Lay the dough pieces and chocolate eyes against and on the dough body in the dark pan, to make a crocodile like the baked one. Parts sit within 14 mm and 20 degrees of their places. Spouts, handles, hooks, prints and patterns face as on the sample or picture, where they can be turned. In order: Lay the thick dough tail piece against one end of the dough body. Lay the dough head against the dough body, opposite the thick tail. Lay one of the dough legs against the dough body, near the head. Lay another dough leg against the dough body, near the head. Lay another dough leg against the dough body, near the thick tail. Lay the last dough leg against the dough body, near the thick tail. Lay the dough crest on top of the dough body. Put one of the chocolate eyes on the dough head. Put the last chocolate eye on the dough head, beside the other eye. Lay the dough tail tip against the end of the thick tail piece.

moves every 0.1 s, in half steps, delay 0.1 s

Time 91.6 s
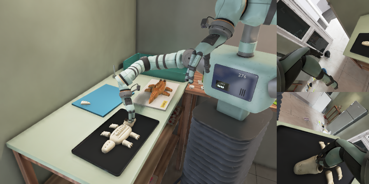C528 R494641442500600500526500403005t514529605i517549605m504545605e514598531 L546550377500600500574500568081t513510603i518411604m503410605e631514360

Rt500502500i500499500m500499500
Rt500499500i500501500m500501500
Rt500499500i500501500m500502500
Rt500498500i500502500m500503500
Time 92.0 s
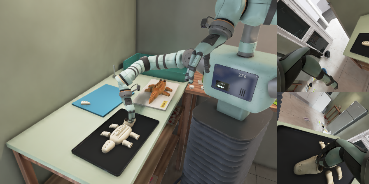C528 R494641442500600500526500403007t514528605i518549605m504546606e514598531 L546550377500600500574500568081t513510603i518411604m503410605e631514361

Rt500498500i500503500m500503500
Rt500495500i500506500m500508500
Rt499490500i500511500m500512500
Rt499485500i500515500m500518499
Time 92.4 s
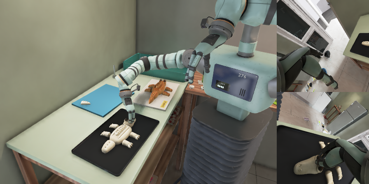C528 R494641442500600500526500403015t514525605i518554605m504551605e514598531 L546550376500600500574500568081t513510603i518411604m503410605e631514361

Rt499482500i500518500m500518500
Rt500481499i500518500m500516500
Ri500513500m500515500
Rm500510500
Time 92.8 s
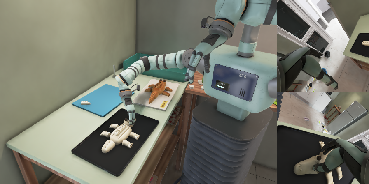C528 R494641442500600500526500403050t513508605i518572606m503569605e514598531 L546550376500600500574500568081t513510603i518411604m503410605e631514360

Rt500497500
hold
hold
R502494499
R502480499
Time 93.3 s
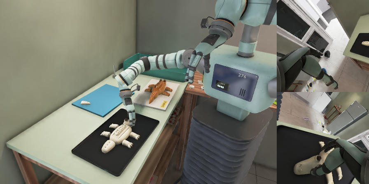C528 R494641442500600500526500403066t513500604i518579606m503579605e514598531 L546550376500600500574500568081t513510603i518411604m503410605e631514360

R504468500500496500500
R504472500500482500500
R503482501500468500500
R501488502500464500500
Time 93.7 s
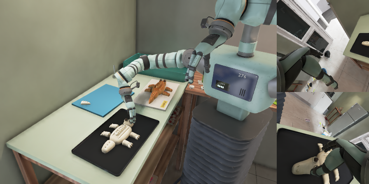C528 R494636442500600500532500405066t513500604i518579606m503579605e512596530 L546550377500600500574500568081t513510603i518411604m503410605e631514360

R501490502501464502500
R501490502501464502500
R502490504500464500500
R500492506500464500500
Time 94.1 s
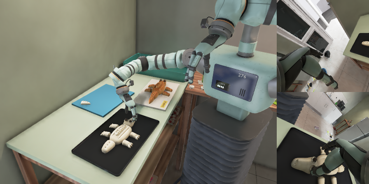C528 R494634443500600500557500418066t513500604i518579606m503579605e510596525 L546550376500600500574500568081t513510603i518411604m503410605e631514361

R499494507500464500500
R497496508500464500500
R497498508502466499500
R500496504503480501500
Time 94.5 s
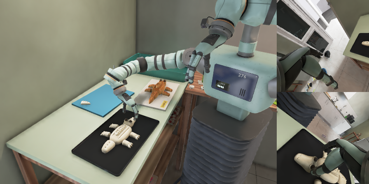C528 R493634444500600499578500437066t513500604i518579606m503579605e507596520 L546550377500600500574500568081t513510603i518411604m503410605e631514361

R503496501501494502500
hold
hold
hold
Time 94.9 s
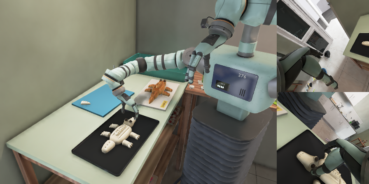C528 R493634445500600500583500444066t513500604i518579606m503579605e507596518 L546550377500600500574500568081t513510603i518411604m503410605e631514361

hold
R504518498
R504540500
R504548500
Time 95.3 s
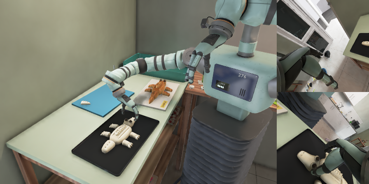C528 R493639445500600500583500444066t513500604i518579606m503579605e507598518 L546550376500600500574500568081t513510603i518411604m503410605e631514361

R503544501
R503534501
R504522500
R507510497
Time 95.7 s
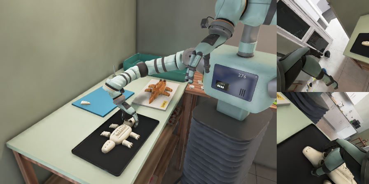C528 R493647445500600500583500444066t513500604i518579606m503579605e509602517 L546550377500600500574500568081t513510603i518411604m503410605e631514361

R509500496
R511496495
R513496495
R511496495
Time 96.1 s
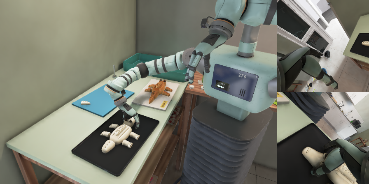C528 R494648444500600500583500444066t513500604i518579606m503579605e509604517 L546550376500600500574500568081t513510603i518411604m503410605e631514361

R511496495
R511496495
R509496496
hold
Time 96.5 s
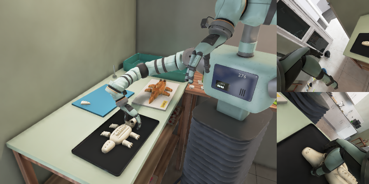C528 R496648443500600500583500444066t513500604i518579606m503579605e509604517 L546550376500600500574500568081t513510603i518411604m503410605e631514361

hold
R501494502
R497490503
R499480503
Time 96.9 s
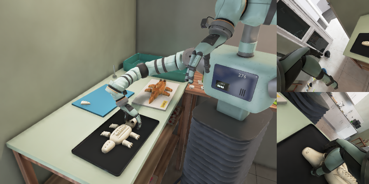C528 R496647443500600500583500444066t513500604i518579606m503579605e509604517 L546550376500600500574500568081t513510603i518411604m503410605e631514361

R503468501
R503454501
R502444499
R504448498
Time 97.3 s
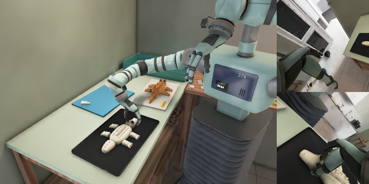C528 R496640443500600500583500444066t513500604i518579606m503579605e508600518 L546550377500600500574500568081t513510603i518411604m503410605e631514361

R503458501
R503474501
hold
hold
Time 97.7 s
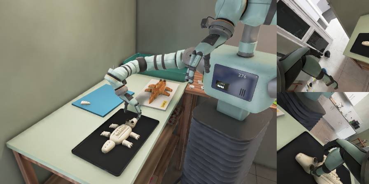C528 R496633443500600500583500444066t513500604i518579606m503579605e507595518 L546550376500600500574500568081t513510603i518411604m503410605e631514361

hold
R502476499
R502454499
R494438507500504500500
R481428517500512500500
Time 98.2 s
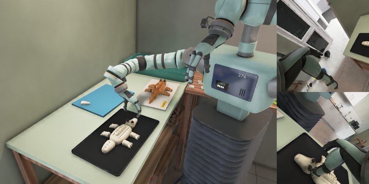C528 R495626443500600500583500444066t513500604i518579606m503579605e506590519 L546550376500600500574500568081t513510603i518411604m503410605e631514361

R458436529500522500500
R439452541500530500500
R428470550500534500500
R424482552500534500500
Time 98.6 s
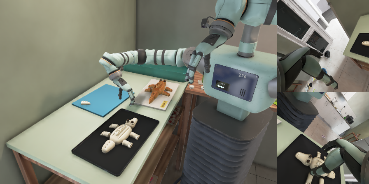C528 R484614451500600500571500429066t513500604i518579606m503579605e507582524 L546550377500600500574500568081t513510603i518411604m503410605e631514361

R424490552500534500500
R424496552501536502500
R421496550501536502500
R423496550501534502500
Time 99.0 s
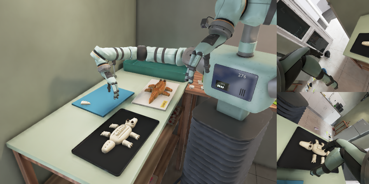C528 R466613462501600500549499413066t513500604i518579606m503579605e507579526 L546550376500600500574500568081t513510603i518411604m503410605e631514360

R426498551501532502500
R431498547501530502500
R442498537501522502500
R460498528503514501500
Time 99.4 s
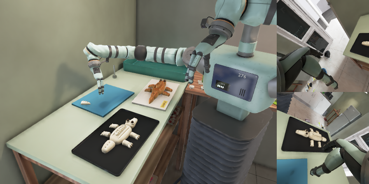C528 R451613472501600499530499404066t513500604i518579606m503579605e506579524 L546550377500600500574500568081t513510603i518411604m503410605e631514360

R480498515
hold
hold
hold
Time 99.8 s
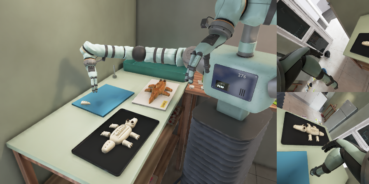C528 R445613476501600500524500403066t513500604i518579606m503579605e505579521 L546550376500600500574500568081t513510603i518411604m503410605e631514360

hold
hold
R504504498e498514494 L502504499
R504518498e495534493 L501520497e491524493
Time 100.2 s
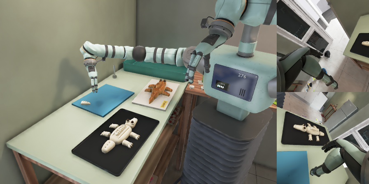C528 R445613476500600500524500403066t513500604i518579606m503579605e505579521 L546550377500600500574500568081t513510603i518411604m503410605e631514360

R501536497e493552494 L500536496502500499500e489540489
R501544497e492560497 L500544496e489546489
R502540499e494556502 L502542499e492544490
R505530502e495546504 L505530502e493538494
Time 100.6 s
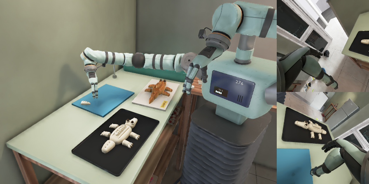C528 R445624475500600500524500403066t513500604i518579606m503579605e504592521 L545561376500600501574499568081t513510603i518411604m503410605e630524358

R508512503e497532503 L510514504498500501500e497526499
R508496503 L511498506
hold
hold
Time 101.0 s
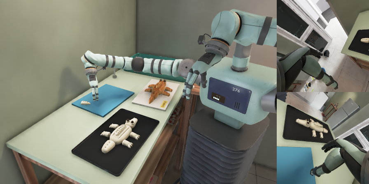C528 R445625476500600500524500403066t513500604i518579606m503579605e504596522 L546563377500600500574500568081t513510603i518411604m503410605e630527358

hold
hold
R485500511500506504500t500505500i500496500m500495500
R469500524499512509500t500510500i500491500m500490500
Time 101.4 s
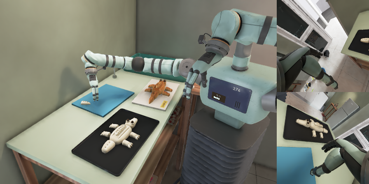C528 R444626477499600500522500402065t513501604i518578606m503578605e503596522 L546563376500600500574500568081t513510603i518411604m503410605e630527358

R454500535497520512500t500503500i500499500m500499500
R442502542496526517500t500507500i500497500m500498500
R436512544500530520500t500503500i500498500m500497500
R441522540501528519500t500504500
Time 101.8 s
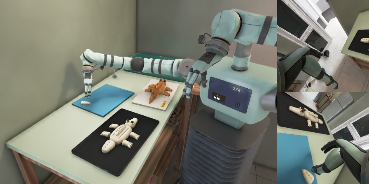C528 R432627485490599499507499400054t513507605i518574606m503574605e503596520 L546563377500600500574500568081t513510603i518411604m503410605e630527358

R458532529502520514500t500503500i500496500m500495500
R478536516502512510500t500501500i500501500m500499500
R494522507t500505500i500498500m500499500
R501504502t500501500m500499500
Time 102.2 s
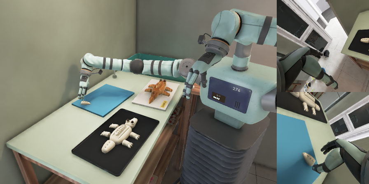C528 R424634490481598501494500400047t513510605i518571606m504569605e502598519 L546563376500600500574500568081t513510603i518411604m503410605e630527358

Rt500502500
Rt500506499i500495499m500496499
Rt500499500i500498500m500499500
R504496500
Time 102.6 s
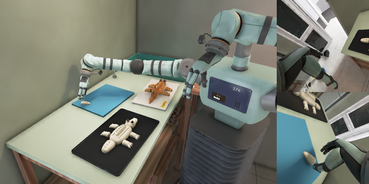C528 R423635490481598502494500400040t513514604i518567605m504567605e502599519 L546563377500600500574500568081t513510603i518411604m503410605e630527358

hold
hold
R506494500
hold
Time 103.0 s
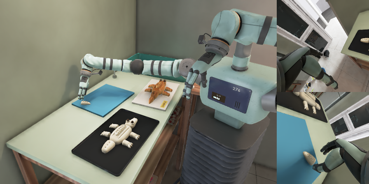C528 R424635490481598502494500400043t513512605i518567606m504567605e503599519 L546563377500600500574500568081t513510603i518411604m503410605e630527358

R504496500
hold
R504506500t500505500i500495500m500495500
R504524500
R504534500i500495500m500495500
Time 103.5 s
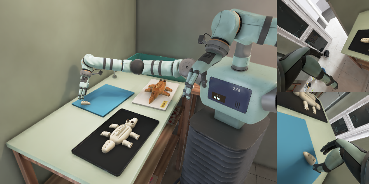C528 R424635490481598502494500400042t513512605i518567606m504567605e503599519 L546563377500600500574500568081t513510603i518411604m503410605e630527358

R504534500t500504500i500494500m500495500
R504528500t500504500i500494500m500495500
R504520500t500504500i500494500m500495500
R504510498t500504500i500494500m500495500
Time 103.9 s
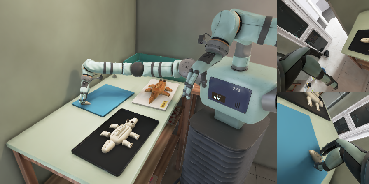C528 R424643490481598502494500400030t513517605i518559606m504560605e503603519 L546563377500600500574500568081t513510603i518411604m503410605e630527358

Rt500505500i500498500m500495500
R504498500t500505500m500495500
Rt500502500i500497500m500500499
Rt500505498i500494498m500499499
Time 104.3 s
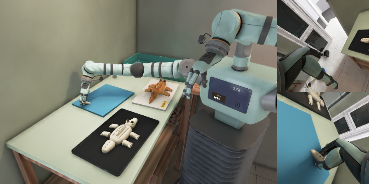C528 R424645490481598502494500400022t513521605i517556606m504555606e503604518 L546563376500600500574500568081t513510603i518411604m503410605e630527358

Rt500507498
Rt500508498i500493498m500497499
R504490500i500494499
R504476500m500497500
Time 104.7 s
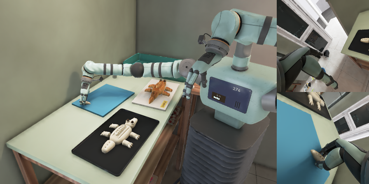C528 R424645490481598502494500400020t513522604i518554605m504555605e503604518 L546563377500600500574500568081t513510603i518411604m503410605e630527358

R506456493498502501500t501507499
R510436483498504501500
R517436469500512500500
R525452451500524500500
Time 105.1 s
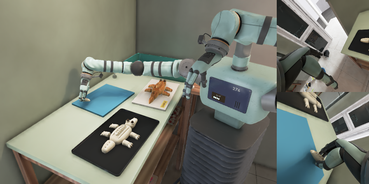C528 R424637488481598502492500400018t512523604i518553605m504554605e503601520 L546563377500600500574500568081t513510603i518411604m503410605e630527358

R530468442500534500500
R529478440498536501500
R527486441498536501500
R527492441497536499500
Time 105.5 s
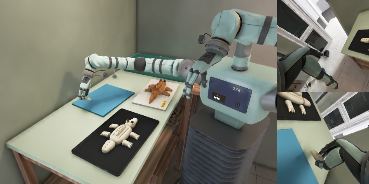C528 R429630477481598507469501405018t512523604i518553605m504554605e507598528 L546563377500600500574500568081t513510603i518411604m503410605e630527358

R529494440497536499500
R529494440498536501500
R527494441498536501500
R527494441500536500500
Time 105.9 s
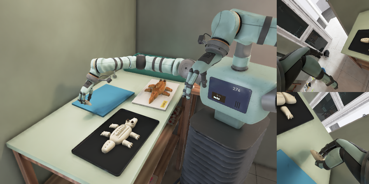C528 R435629463484598511444500417018t512523604i518552605m504554605e507594528 L546563376500600500573500568081t513510603i518411604m503410605e630527358

R527496441499538498500
R527496441497538499500
R527496441498536501500
R528496443500536500500
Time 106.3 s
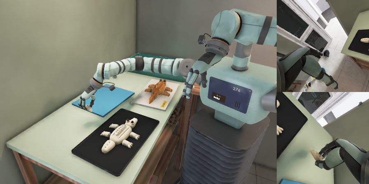C528 R441629449488598515421500439018t512523604i518552605m504554605e502596518 L546563376500600500573500568081t513510603i518411604m503410605e630527358

R528496443500536500500
R527496441498536501500t502506499m500498499
R527496441498536501500
R527494441500538500500
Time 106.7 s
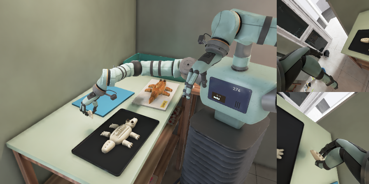C528 R446629437492598517408500460018t513523604i518552605m504554605e499598508 L546563377500600500574500568081t513510603i518411604m503410605e630527358

R527494441500538500500
R529496440500536500500
R529496440500536500500
R527496441500536500500
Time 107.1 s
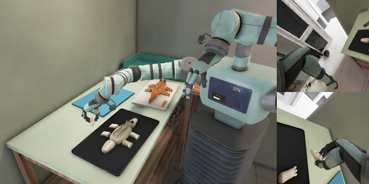C528 R451629424498598519401500487017t513523605i518553605m504553605e496599490 L546563376500600500573500568081t513510603i518411604m503410605e630527358

R528496443500536500500
R528498443501536502500
R528502443499536503500
R529504445498536501500
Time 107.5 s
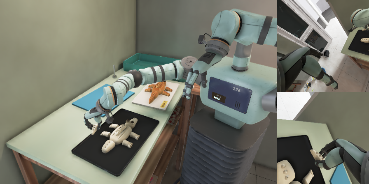C528 R458629409504598519402500519017t513523605i518553605m504553605e500597466 L546563376500600500573500568081t513510603i518411604m503410605e630527358

R528510443500536500500
R527520441500534500500
R525528451498526501500
R519536468499512503500
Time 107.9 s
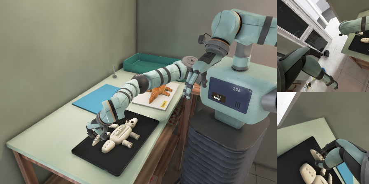C528 R462632397509598518409501542017t514523605i518553605m504553605e507595450 L546563376500600500573500568081t513510603i518411604m503410605e630527358

R512530486
R506512500
hold
hold
